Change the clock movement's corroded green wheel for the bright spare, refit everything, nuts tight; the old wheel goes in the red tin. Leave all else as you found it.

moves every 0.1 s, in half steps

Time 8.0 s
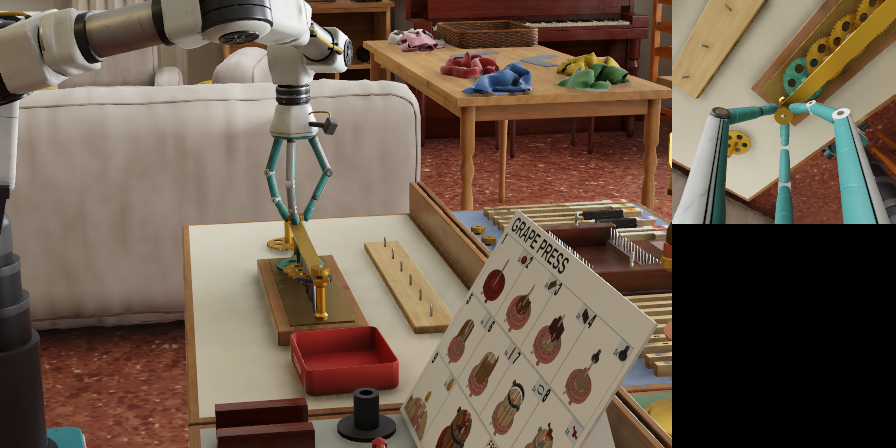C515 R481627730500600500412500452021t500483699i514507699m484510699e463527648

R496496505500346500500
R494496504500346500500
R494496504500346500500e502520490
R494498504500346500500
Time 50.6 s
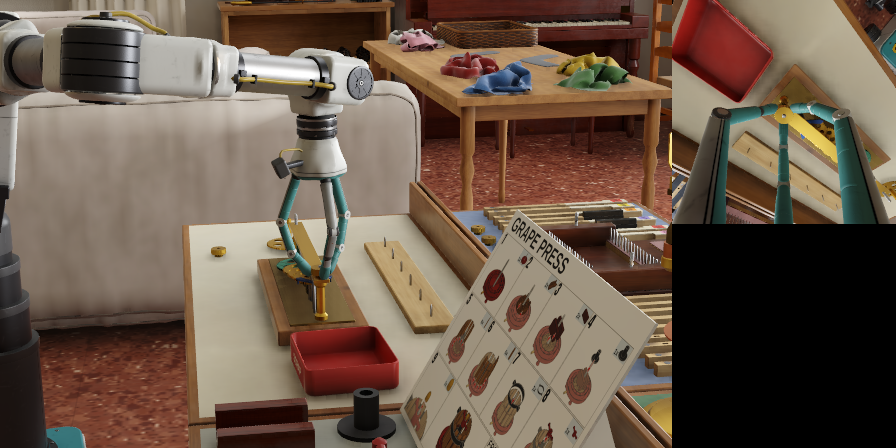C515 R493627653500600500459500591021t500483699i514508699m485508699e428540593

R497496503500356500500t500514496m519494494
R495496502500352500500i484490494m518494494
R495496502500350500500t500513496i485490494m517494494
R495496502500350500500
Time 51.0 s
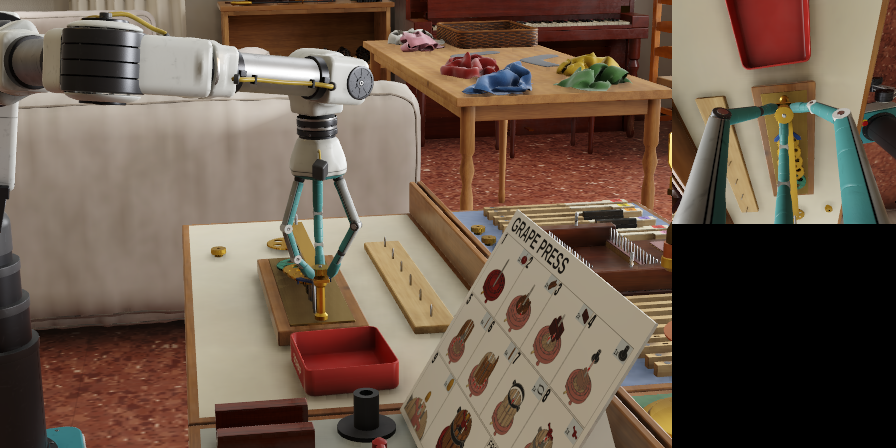C515 R493627653500600500407500536021t500483699i515508700m485508699e428540593

R495496502500348500500m516495495e497502497
R495496502500348500500
R495496502500348500500
R495496502500348500500
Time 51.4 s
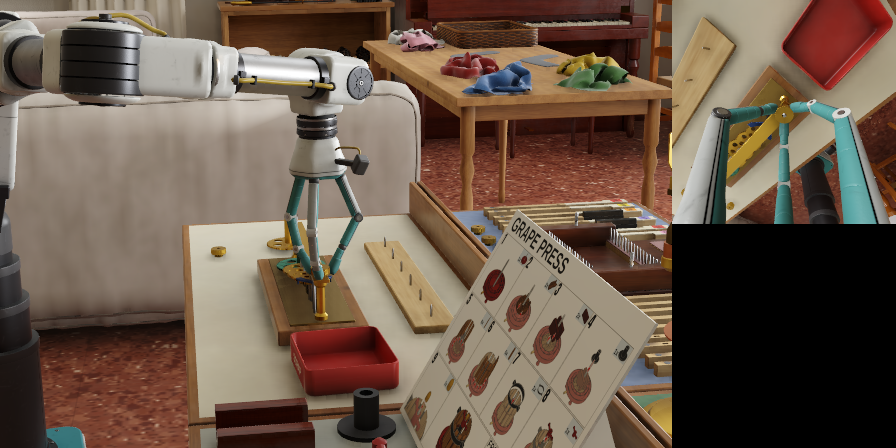C515 R493627653500600500410500457022t500483699i516508700m486509699e428540593

R496496500500348500500e502504501
R496496500500348500500t500512496i484491494m514493495
R496496500500348500500
R496496500500348500500e502500501
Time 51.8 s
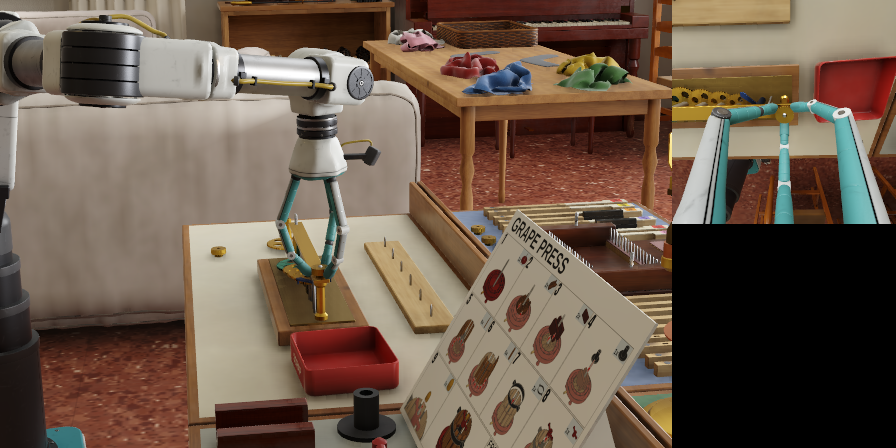C515 R493627653500600500470500405021t500483699i516508700m486509699e428540593

R496496500500348500500i484491494
R497496501500348500500
R497496501500348500500
R497496501500350500500t500511497e502500501
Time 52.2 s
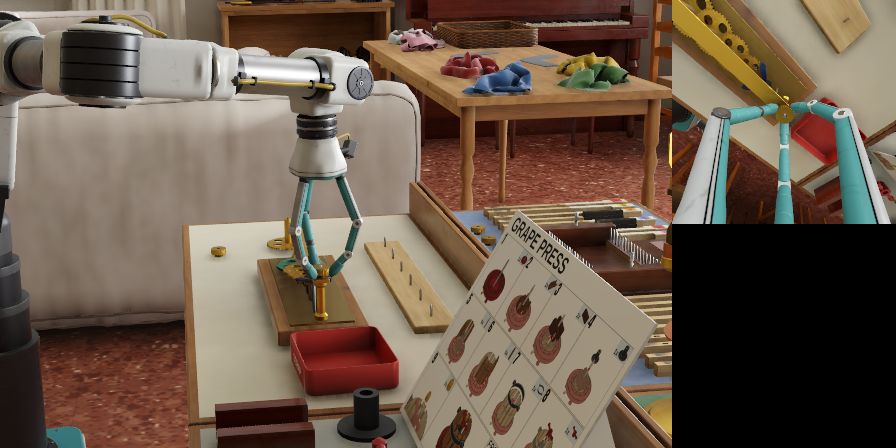C515 R493627653500600500549500413021t500484699i515508700m485509699e428541593

R497496501500350500500
R497496501500348500500
R497496501500348500500
R497496501500348500500e502502501
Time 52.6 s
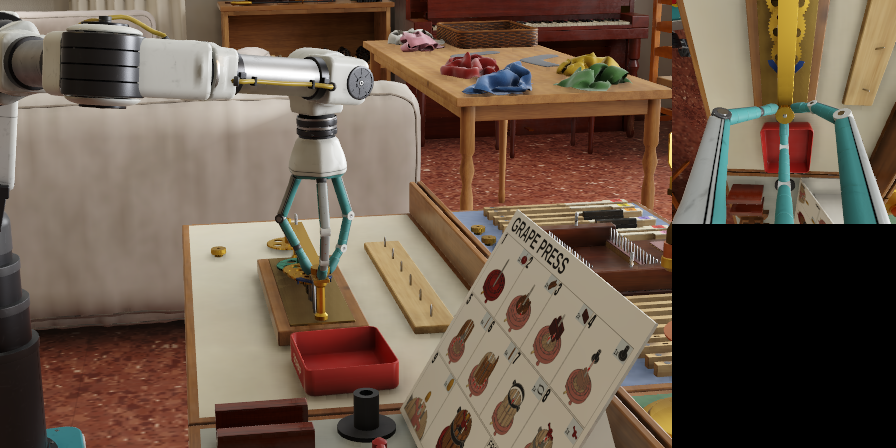C515 R493627653500600500597500476022t500484699i515509700m485509700e428541593

R497496501500356500500
R497496503500394500500
R497496503500438500500
hold
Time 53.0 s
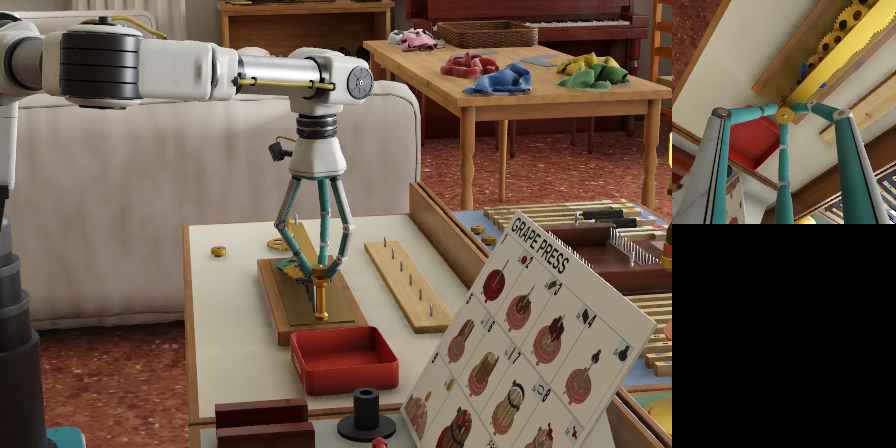C515 R493627653500600500593500538022t500484699i515509700m484509700e428541593

hold
hold
Rm517494495
Rt500508497i488492495m513496496
R499496502500502500500t500503500i496497499m504498499
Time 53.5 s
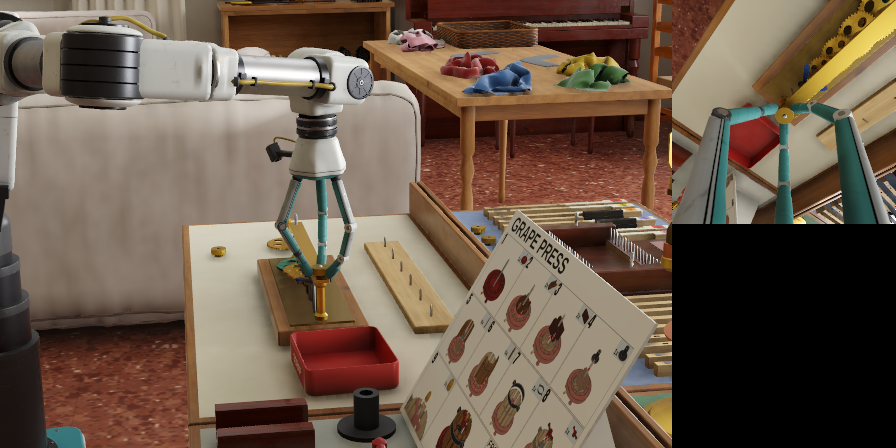C515 R493627653500600500591500541022t500484699i515509699m484509700e428541593

R499496502500506500500t500499500i501500500m499500500
R499496502500510500500t500499500i501501500
R499496502500520500500t500499500i502501500m499501500
R499498502500554500500t500498500i502501500m498501500
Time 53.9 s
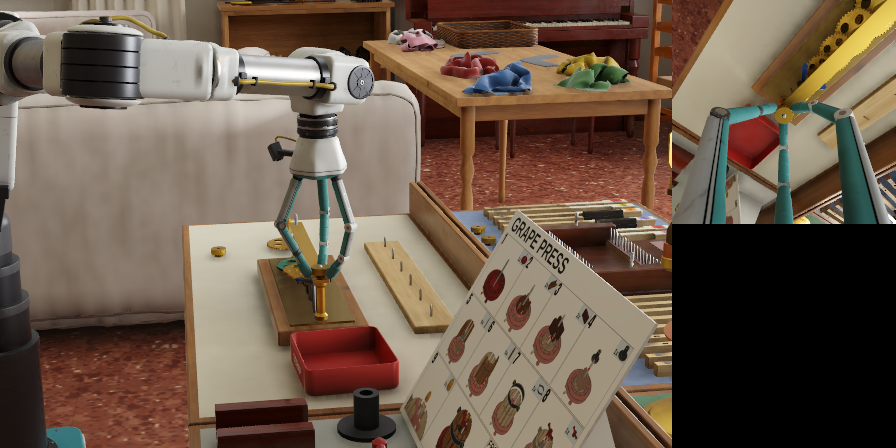C515 R493626653500600500593500537026t500481700i516510700m482509700e428541593

R497498501500594500500t500496500i504502500m497502500e502496501
R497498501498626499500t500496500
R497496501498642499500
R497496501500648500500
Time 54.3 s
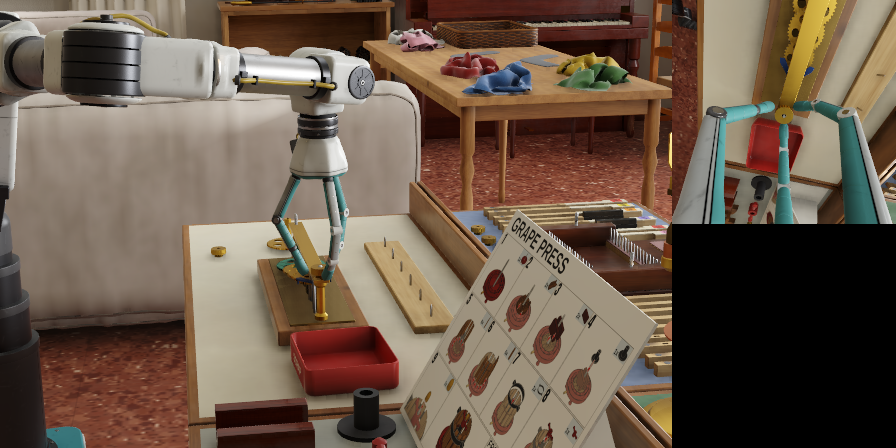C515 R493626653500600500598500481034t500476700i520512700m479511700e428540593

R497498501500650500500
R497498501500650500500e497500497
R497496501500650500500
R497496501498652499500
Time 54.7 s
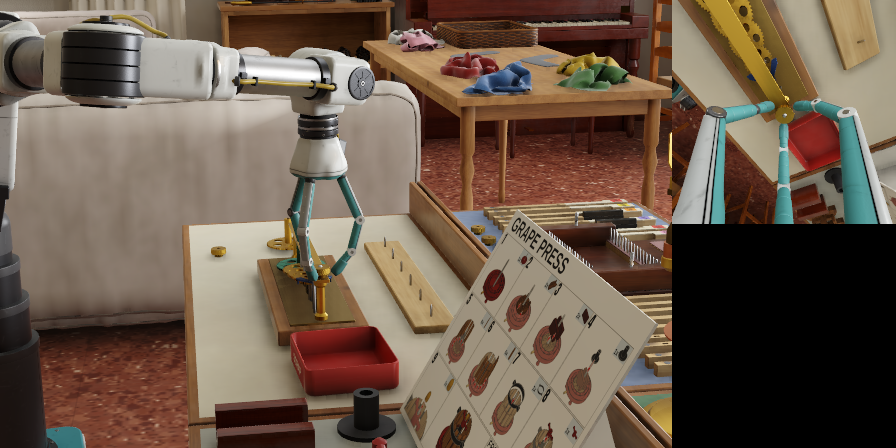C515 R493627653499600500554501416034t500476700i520512700m479511700e428540593

R497496501498652499500
R497498501498652499500e497498497
R497498501500650500500
R497496501501650498500
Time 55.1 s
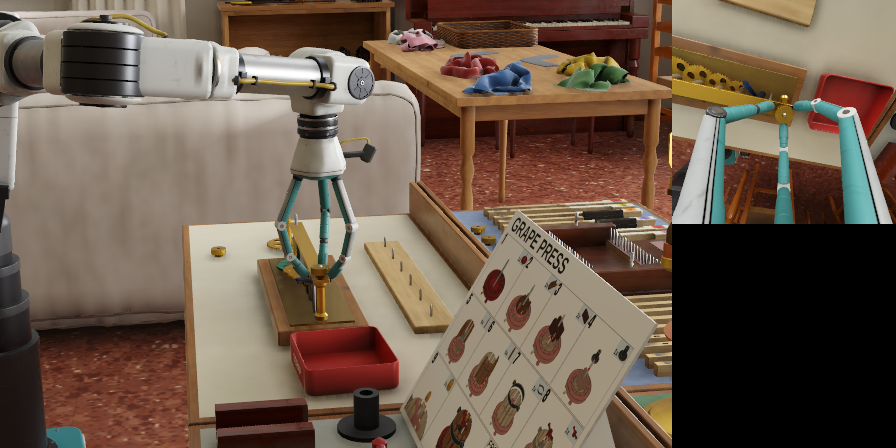C515 R493626653500600500476500403034t500476700i520512700m479511700e428540593

R497498501500652500500e497498497
R497498501500652500500
R497496501500652500500
R497496501500650500500
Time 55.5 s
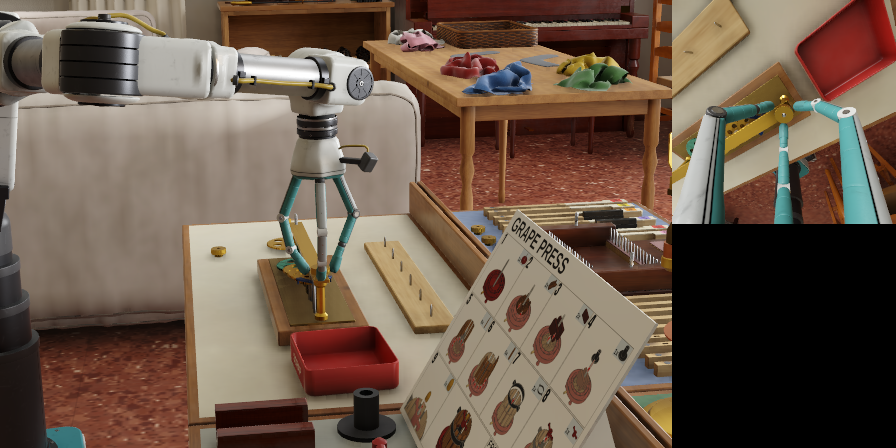C515 R493627653500600501413500451034t500476700i520512700m479511700e428540593

R497496501498650499500e502496501
R497498501500650500500
R499496504500652500500
R497498503500652500500
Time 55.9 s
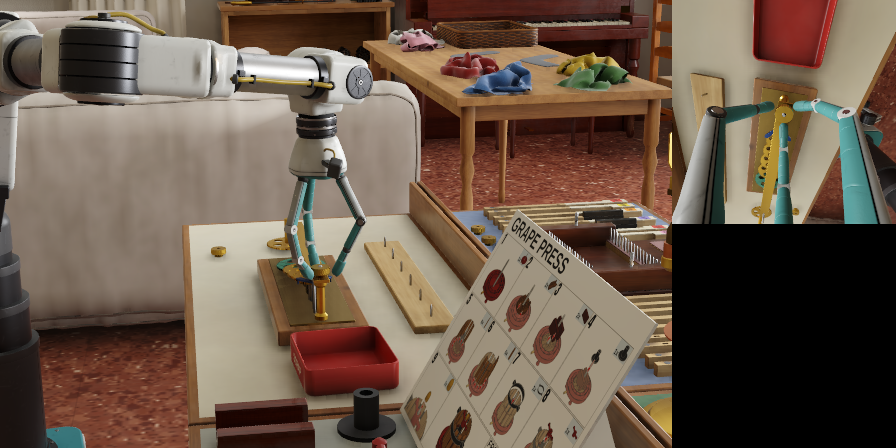C515 R493626653500600501404500530034t500476700i520512700m479511700e428540593

R497498501500652500500e504496501
R497498501500650500500
R497496501500650500500
R497496501500650500500
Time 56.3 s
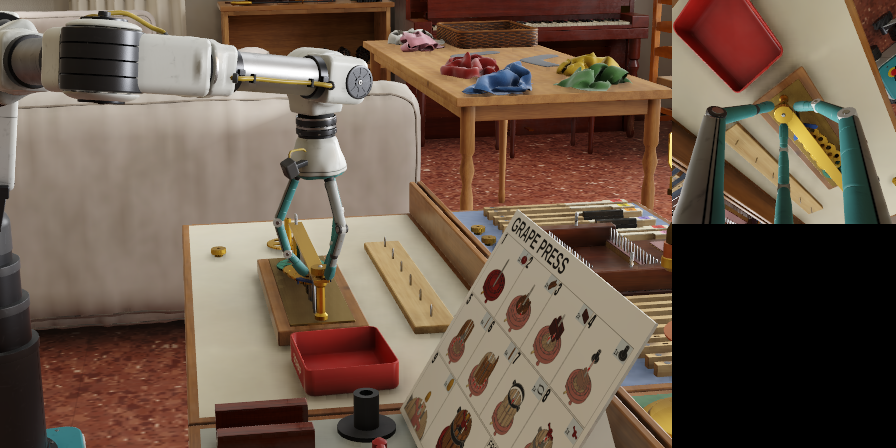C515 R493627653501600500456500590034t500476700i520512700m479511700e428539593

R497496501500652500500
R497498501500652500500e504498501
R497498501499644502500t500504500i497498500m504498500
R497496501500608500500t500506500i495497500m506497500
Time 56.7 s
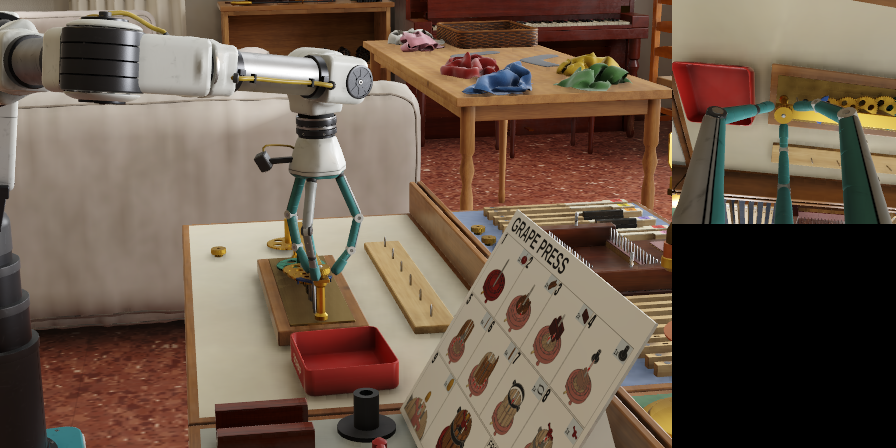C515 R493627653500600500535500594032t500477700i519511700m480511700e428539593

R497496501500566500500t500506500i495497500m506497500
Rt500506500i495497500m506497500
R497496501500500500500t500502499i498499499m503498498
R499498504500454500500t500506497i492496497m508494496
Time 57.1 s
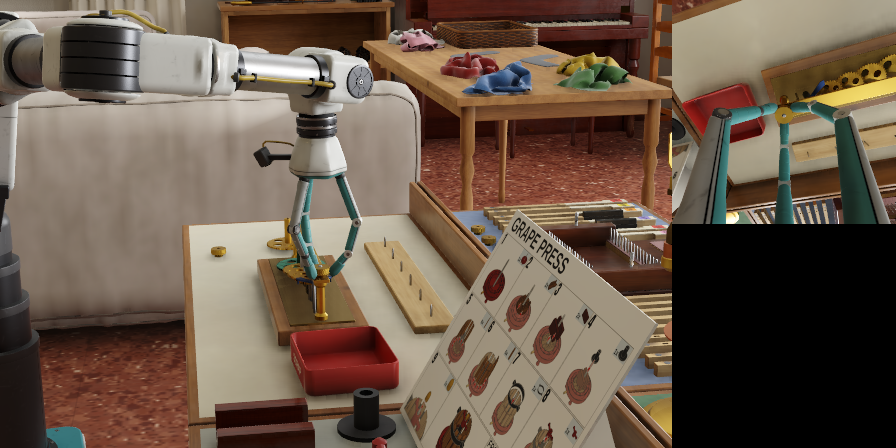C515 R493626653500600500559500581024t500482700i516509700m484510701e428539593

R499498504500408500500t500510496i487493495m513491494e502502501
R497496501500374500500t500512496i485492494m516490494
R497496501500356500500i487492495m516492494
R497496501500350500500i487493495e499498497
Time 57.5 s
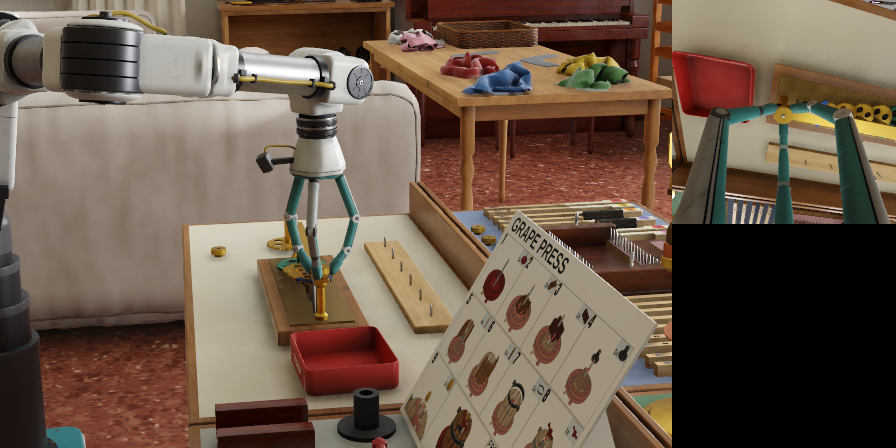C515 R493627653500600500507500600022t500482699i514508699m485508700e428540593

R499496502500348500500
R499496504500348500500
R499496504500346500500
R497496503500346500500
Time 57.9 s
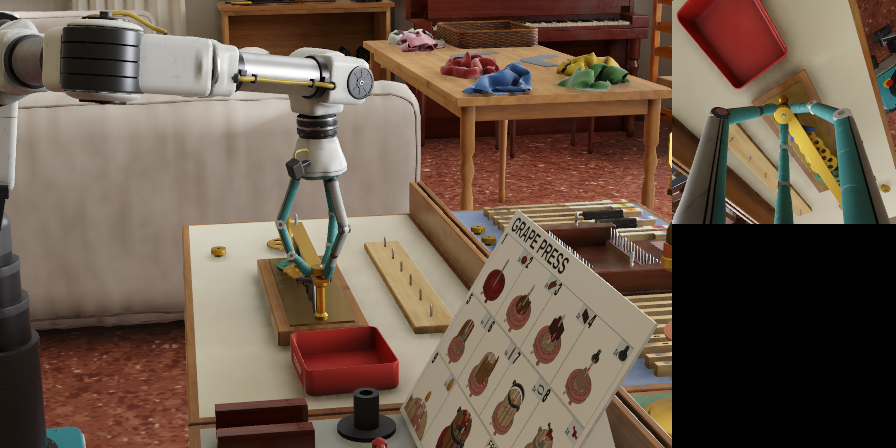C515 R493627653500600500432500573022t500482699i515508699m485509699e428539593

R497496503501346498500e497502497
R497496503501346498500
R497496503500348500500
R497496503500346500500
